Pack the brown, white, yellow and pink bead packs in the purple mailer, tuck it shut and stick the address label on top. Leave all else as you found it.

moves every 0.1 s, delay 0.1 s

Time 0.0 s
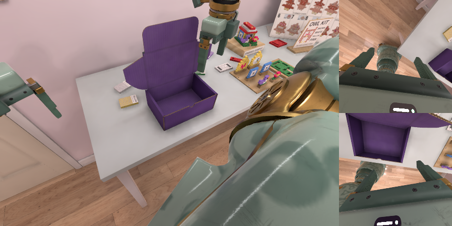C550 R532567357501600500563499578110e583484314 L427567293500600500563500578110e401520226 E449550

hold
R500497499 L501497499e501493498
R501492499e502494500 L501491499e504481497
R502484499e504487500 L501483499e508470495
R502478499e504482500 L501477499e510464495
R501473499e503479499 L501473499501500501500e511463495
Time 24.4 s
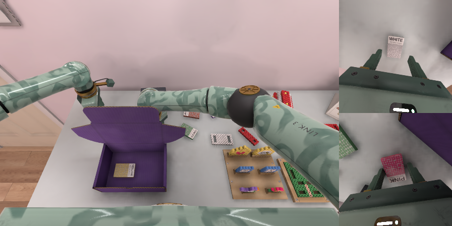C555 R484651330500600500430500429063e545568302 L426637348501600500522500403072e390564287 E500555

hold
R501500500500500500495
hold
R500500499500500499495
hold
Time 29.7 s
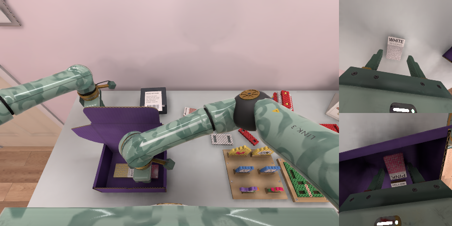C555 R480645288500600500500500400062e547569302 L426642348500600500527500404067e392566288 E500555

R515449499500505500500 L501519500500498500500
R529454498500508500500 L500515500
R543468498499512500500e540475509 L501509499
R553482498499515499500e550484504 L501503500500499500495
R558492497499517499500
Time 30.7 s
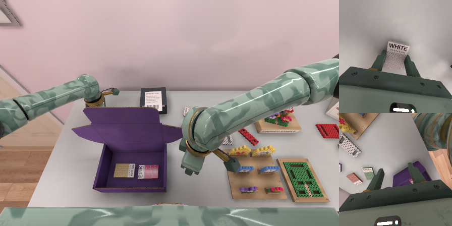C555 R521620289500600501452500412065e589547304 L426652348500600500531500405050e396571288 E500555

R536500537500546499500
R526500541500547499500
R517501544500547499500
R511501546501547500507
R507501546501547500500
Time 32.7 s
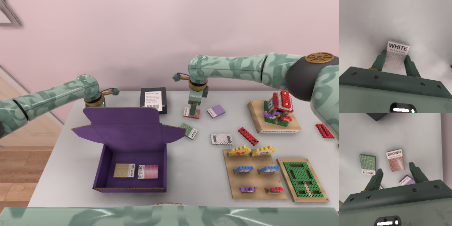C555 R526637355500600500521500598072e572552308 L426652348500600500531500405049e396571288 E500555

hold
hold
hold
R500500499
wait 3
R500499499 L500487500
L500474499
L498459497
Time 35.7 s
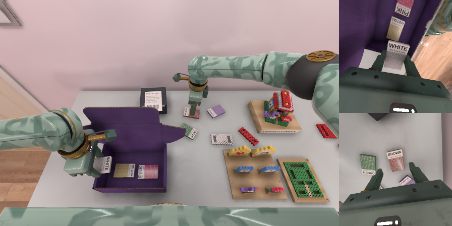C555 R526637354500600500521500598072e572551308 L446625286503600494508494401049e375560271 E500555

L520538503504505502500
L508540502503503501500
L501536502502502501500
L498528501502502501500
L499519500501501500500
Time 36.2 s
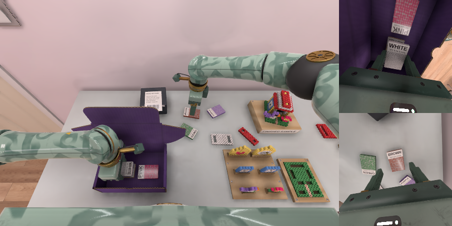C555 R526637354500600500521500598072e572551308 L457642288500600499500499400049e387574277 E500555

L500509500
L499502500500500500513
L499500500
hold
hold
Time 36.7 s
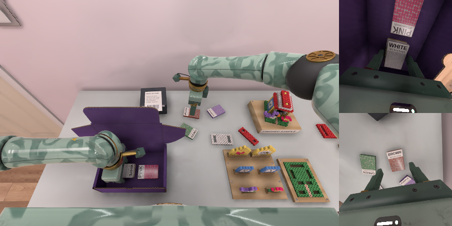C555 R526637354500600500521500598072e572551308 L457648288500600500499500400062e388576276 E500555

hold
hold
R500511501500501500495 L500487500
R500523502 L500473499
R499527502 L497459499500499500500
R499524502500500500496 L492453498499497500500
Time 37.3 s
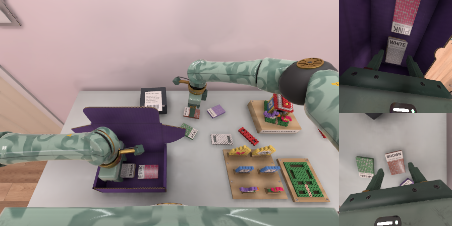C555 R526643355500600500522500598067e570555308 L457640288500600500499500400062e387574277 E500555

R499520501 L477456496497493501500
R500517500 L463465494495488501500
R500510499 L452478491494484501500
R500503500501501500495 L446488490494482502500
L445494491494482502500
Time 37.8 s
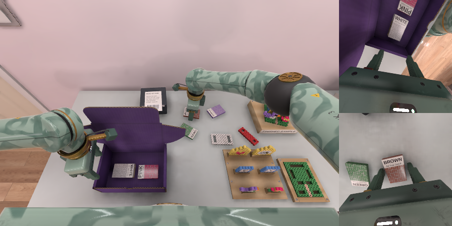C555 R526652356500600500522500598059e565562306 L440622285499600494519494402062e374558270 E500555

R500501501500500500495 L449495492494484502500
L460497493495487501500
R500501500501500500495 L472498495496491501500
L486498498498495501500
R500501500500500500495 L496499500
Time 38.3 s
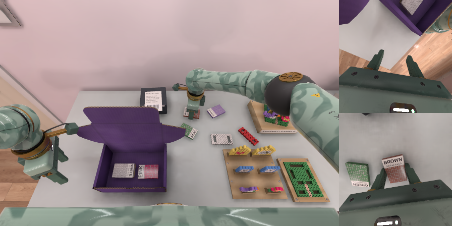C555 R526652356500600500522500598050e565562306 L419620282500599485541486410062e363545250 E500555

hold
R500501500500501500495 L500500500
hold
hold
R500490499
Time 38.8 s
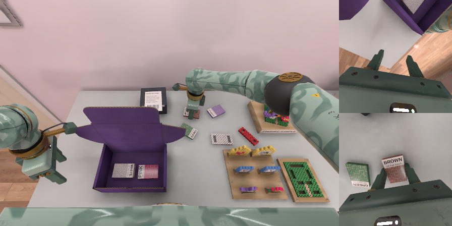C555 R526652356500600500522500597049e565562306 L419620282500599485542486410062e363545249 E500555

R500476499
R501460499e517470507
R502451496e519464507
R503448489499499500500e524461504
R504452479
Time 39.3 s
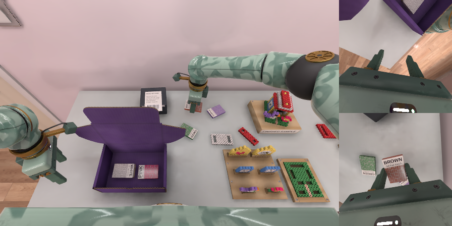C555 R526634354500600501522499597049e572551308 L419620282500599485542486410062e363545249 E500555

R507465465499498500500
R510479454499498500500
R510492446499497500500
R507498444499497500500
R504500443499497500500
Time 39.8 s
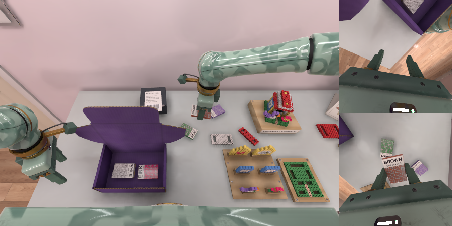C555 R530621333500600501518499598049e588537305 L419620282500599485542486410062e363545249 E500555

R503500443499497499500
R501500442499497499500
R499501443499497500500
R492501444499497500500
R483500447499496500500
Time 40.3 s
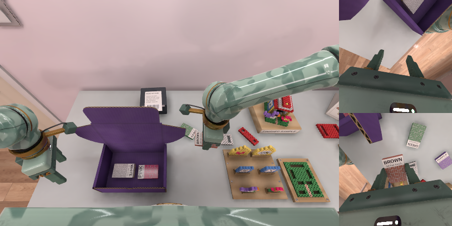C555 R530622304500600501513499599049e595535302 L419620282500599485542486410062e363545249 E500555

R470500456500496500500
R458500467500496500500
R449500481500496500500
R445500492500497500500
R444501499500497501500
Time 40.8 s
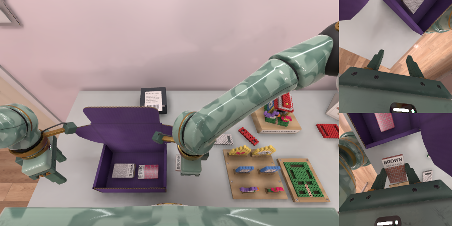C555 R510622286500600501506499600049e574537309 L419620282500599485542486410062e363545249 E500555

R445504502500497501500
R449514504500497501500
R455524504500498501500
R466533503500498501500
R478539503
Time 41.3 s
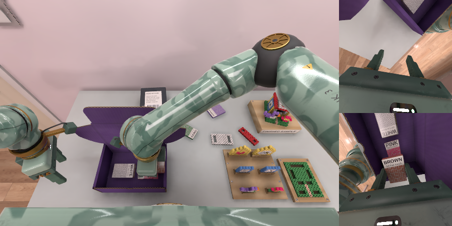C555 R484629287501600500502500600049e548543309 L419620282500599485542486410062e363545249 E500555

R489539503
R496535502
R500526501
R501518501
R501509501
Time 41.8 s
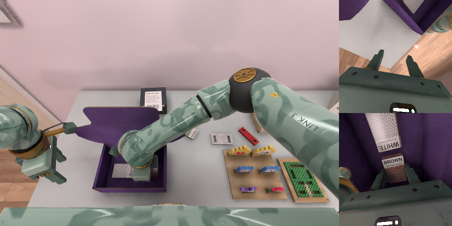C555 R479646288500600500501500600049e541558305 L419620282500599485542486410062e363545249 E500555

R501503500501500500513
hold
R501503500
R501503500500500500500
hold
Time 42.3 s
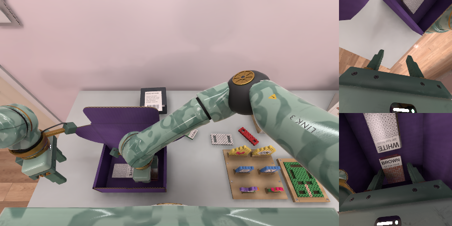C555 R479647288500600500501500600062e541559305 L419620282500599485542486410062e363545249 E500555

hold
R501492500
R501479500
R500464500
R500455500
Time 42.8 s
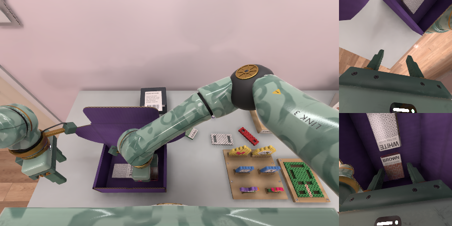C555 R479642288500600500501500600062e541556305 L419620282500599485542486410062e363545249 E500555

R500453500
R500455500
R500464499
R500475499
R500488500
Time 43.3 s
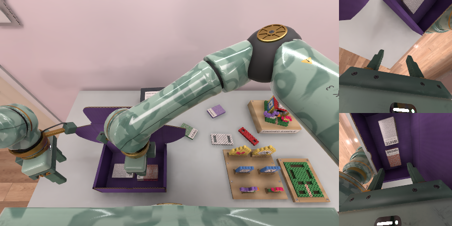C555 R479620288500600501500499600062e543540309 L419620282500599485542486410062e363545249 E500555

R500496500
hold
hold
hold
B497502500
B491505500
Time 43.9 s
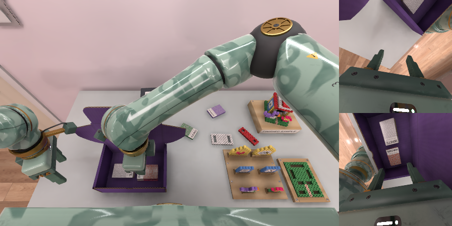C555 R479618288500600501500499600062e543537309 L419620282500599485542486410062e363545249 E500555

B484508500
B477512500
B471515500
B467517500
B463519500
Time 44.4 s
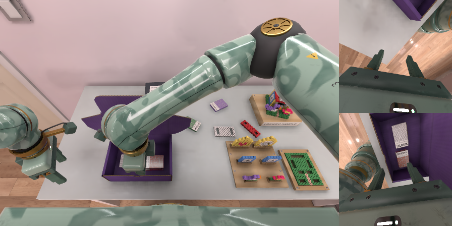C555 R479618287500600501500499600062e544537310 L419620282500599485542486410062e364545250 E500555

B459522500
B457523500
B456523500
B455523500
B456523500
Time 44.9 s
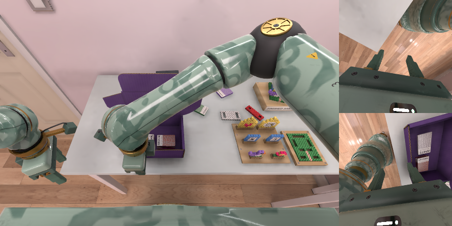C555 R479618288500600501500499600062e544537311 L419620282500599485542486410062e365545251 E500555

B458522500
B461521500
B464519500
B469516500
B475513500
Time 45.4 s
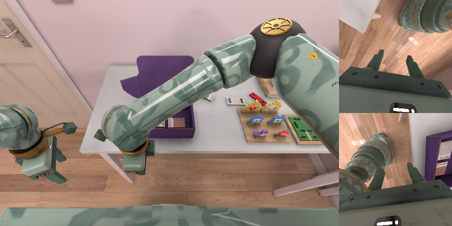C555 R479618288500600501501499600062e544537311 L419620282500599485542486410062e364545251 E500555

B481510500
B488507500
B494503500
hold
hold
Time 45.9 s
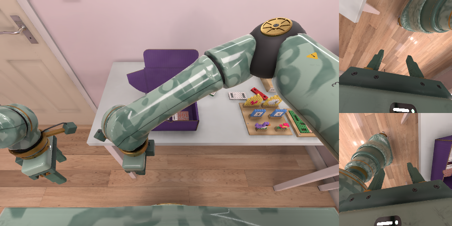C555 R479618288500600501500499600062e543537309 L419620282500599485542486410062e363545249 E500555

hold
hold
R505491507 L503497510501501497500
R513481516500500500496 L507493523502503493496
R520472525 L512489537504505490500
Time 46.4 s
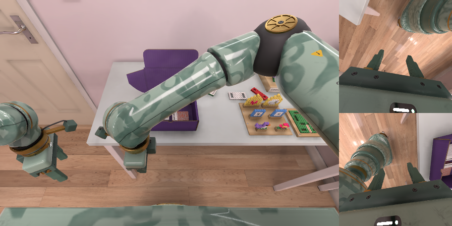C555 R481616290500600501501499600062e544536309 L420619285503599486541486410062e363545250 E500555

R523466530 L514487546505505488500
R525462533 L515486551505506486500
R526461533499501500496 L515485552506506485494
R527461534 L516484552506506485500
R527462535 L516484552506506485500
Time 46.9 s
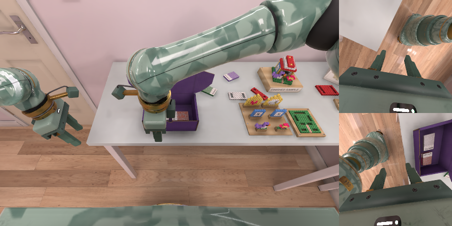C555 R494597306499600500501500600054e561524310 L427612309525597493528486405052e366547258 E500555

R528464536 L516485552506506485500
R530468538500500499495 L515485552506506485495
R532473540 L515484552506506485500
R533478542500500500500 L515484552506506485500
R534484544 L515484552506505486500
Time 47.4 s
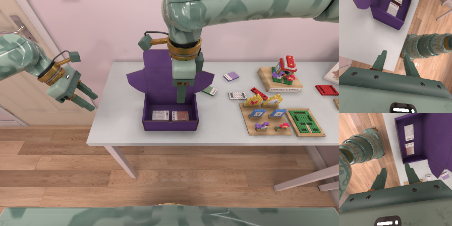C555 R509580326500600500501500600049e577516306 L435604337550586497513489401047e374553273 E500555

R535491545500500500495 L515484552506505486495e529506534
R535499545 L515483551506506485500e534504536
R535505546 L516486549506506486500e540502536
R535509545500501499500 L520496538505504489500
R535512544501501499496 L524505525503502493500
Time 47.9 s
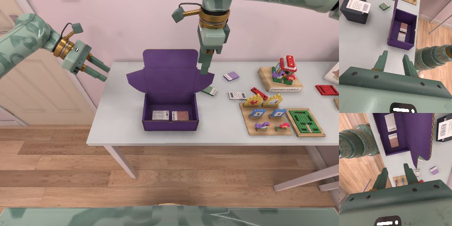C555 R528578350499600499501501600044e584520305 L443596364571570498500497400042e391556291 E500555

R531520538 L522512511502501497500
R525527531 L517513503501500499497
R514529519 L509509500
R505525508
R501514502
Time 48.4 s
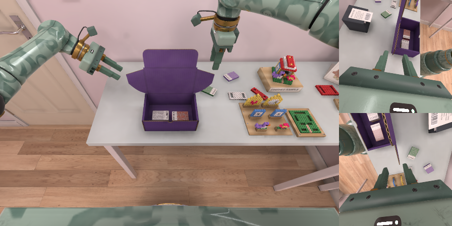C555 R540590366500600499502501600040e581530307 L452601368574567499498499400039e402559297 E500555

hold
R499500499
R499500499500500500500 L500500499
R499502500500500500496 L501501499500500500497
R498510501 L507507499501500500500
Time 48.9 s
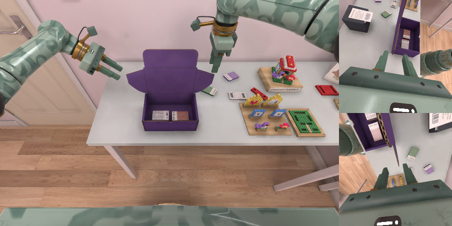C555 R540592367500600500502500600039e581533308 L452601368574567499499499400039e402559297 E500555

R498518502501499500497 L513513500501500500496
R498521503 L516515500501500500500
R499520502 L515513500
R499518500 L514511499
R500516499 L511510499
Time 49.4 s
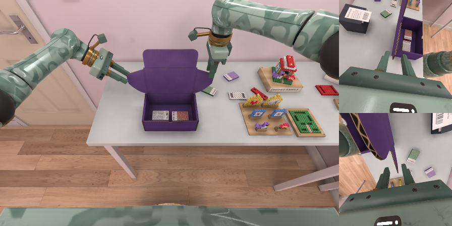C555 R539602368500600500501500600033e579538308 L458607369574567500499501400033e405562298 E500555

R500509500 L507506499
R500503500
hold
R500499499500500500489 L500499499500500500489
R500499499
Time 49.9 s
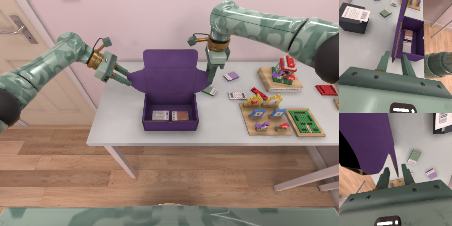C555 R539605368500600501501499600033e579540308 L461609368574567500499501400033e406564298 E500555

hold
hold
R500499499501500500478 L500500499501500500478
hold
R500499500500500500500
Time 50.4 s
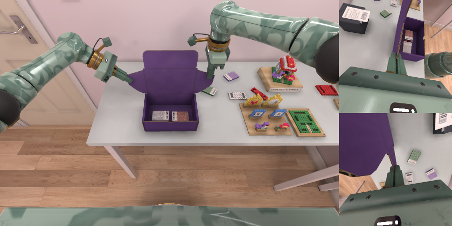C555 R539605368500600501501499600002e579540308 L461609368574567500499502400002e406564298 E500555

hold
hold
R500500499
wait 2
R500499497500504500500 L499500498499496500500
R500500495500508500500 L499500496499491500500
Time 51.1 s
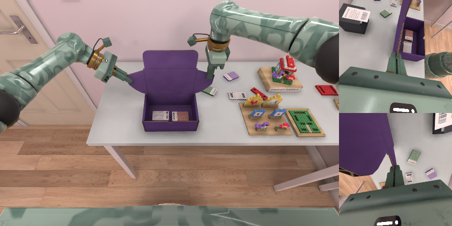C555 R539605368500600501502499600002e579540308 L461609368574567501499501400002e406564298 E500555

R500500493500513500500 L500500493500487500500
R499500491500517500500 L500500491500483500500
R498499491499519500500 L501500490500481500500
R498499491499520500500 L502500490500480500500e473496480
R497499491499520500500 L503499490499480500500
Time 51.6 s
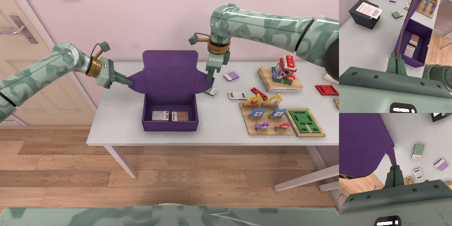C555 R539605364500600501529499596002e582539307 L461610365571567521528501404002e393566289 E500555

R497499491500520500500e503490499 L504499490499480500500
R496499491500520500500 L505499490500481500500
R495499491500520500500 L505499490500481500500
R494500492500520500500 L506499491500481500500
R494500493499520500500 L507499492500481500500
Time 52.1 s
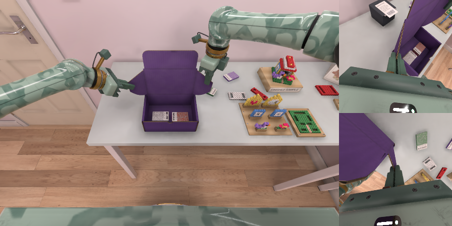C555 R536606360500600501561499579002e584535307 L464610360559567545560501420002e384563282 E500555

R493499493499520500500 L508499493499481500500
R493499493500520500500 L509499493500481500500
R492499494500520500500 L509500494500480499500
R491500494500520500500 L509500495500480499500
R491500494501519500500 L509500495501481500500
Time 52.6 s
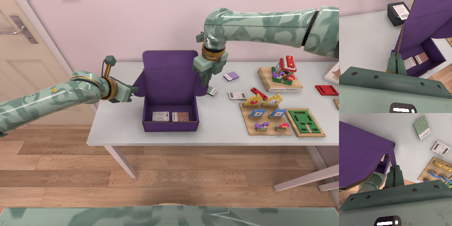C555 R533605357500600500586500551002e582533307 L467610356539567563585500447002e386569280 E500555

R491500494502518501500 L510500495502482500500
R491501493504518501500 L510502494503482499500
R491502492506518501500 L509503494505483499500
R491504492508516501500 L509504492507484499500
R492505492509515502500 L508505492508485498500
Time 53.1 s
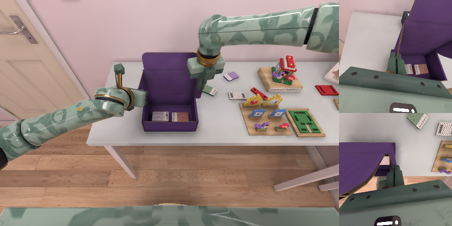C555 R528606353500600507598499519002e582530307 L472611353516561577598502479002e397582280 E500555

R493506491511513502500 L508506491510487498500
R494508490513511501500e503491498 L507508491512488498500
R495510488515509501500e501493499 L506510490514491498500e514519487
R496512488516507501500e501497499 L504511490515493498500e510515487
R498514488517504501500 L503512490517496499500e506512486
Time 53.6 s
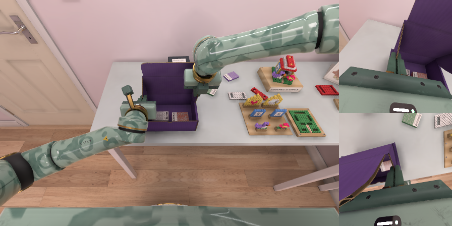C555 R525610348500596529600500497002e584526306 L475614349499542591600499501002e408594274 E500555

R500516488518502500500 L502514490517498499500e504510486
R500517489518501500500 L502514491517500500500
R500516491516500499500e500525502 L501513492516501500500
R500514493513498498500e504531500 L501511494513502501500
R501512495510497497500e507531498 L500509495511503502500
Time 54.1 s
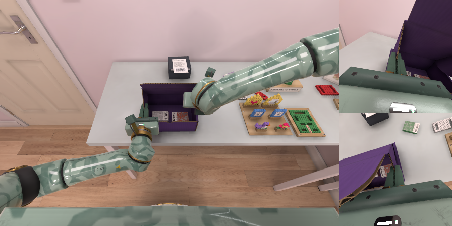C555 R525617342500582557600503495002e585531307 L475621345497512599600497503002e410599267 E500555

R502509497506496496500e504521498 L499506497507504503500
R503506498503496496520e503513498 L498503498504505504500
R502503500500497496500e501506499 L499501499501504503500
hold
hold
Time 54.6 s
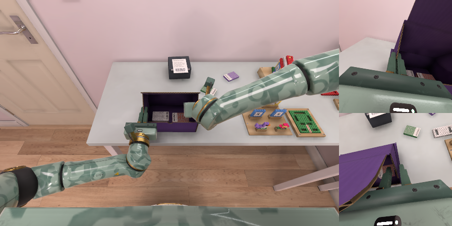C555 R525620341500577564600499501022e587541306 L475624344503503600600501497002e408599267 E500555

R500498498
R501491493
R503483487500499500506
R513476484498493498500
R524472485495487495508
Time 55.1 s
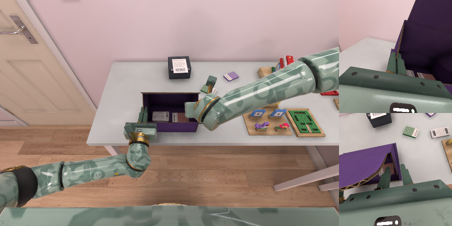C555 R526615338499577564600499503028e589539305 L475624344503503600600502497002e408599267 E500555

R532472491492482492500
R533473498490478491508
R523471505490476491500e533471473 Le499500500
R510466509490476492509e520475480
R497462513490476492500e502471491
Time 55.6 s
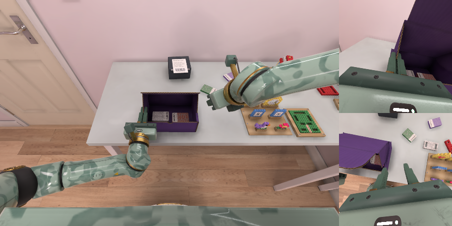C555 R540600336490586550591488540053e607524293 L474624344503503600600502497002e408599267 E500555

R488461515491476492509
R478467514491476491500
R471475512491476491507
R464484509491476492500
R459490507490476492507
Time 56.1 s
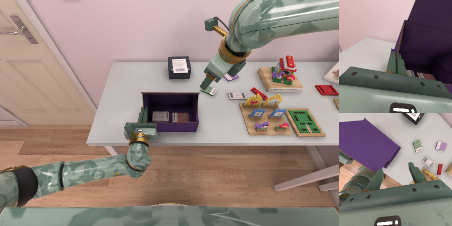C555 R530584343487595530563485577069e601511295 L475624344503503600600502497002e408599267 E500555

R456495507491476491500
R453498506491475491508
R452500505491476492500
R453503505492477492506
R459509504493480493500
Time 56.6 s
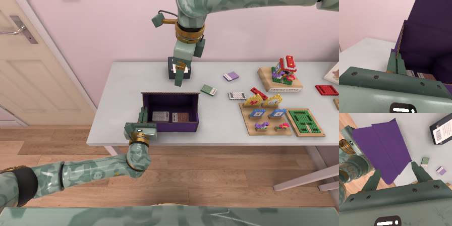C555 R506583346494600508521494598090e574513306 L475624344503503600600502497002e408599267 E500555

R468515504495484495500
R482518503497491497500
R493518502499496499500
R499511501
R500504500
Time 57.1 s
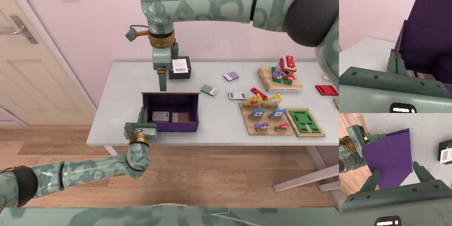C555 R495591348500600499501501600090e554522309 L475624344503503600600502497002e408599267 E500555

hold
hold
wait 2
R501499500
R501499501
hold
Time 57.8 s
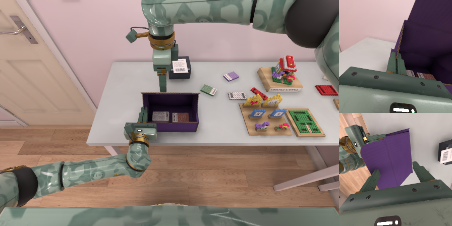C555 R495591348500600500501500600090e555523310 L475624344503503600600502497002e408599267 E500555

hold
hold
R500505493
R500511487e504497500
R500516485e504502501
R500519487e504506501
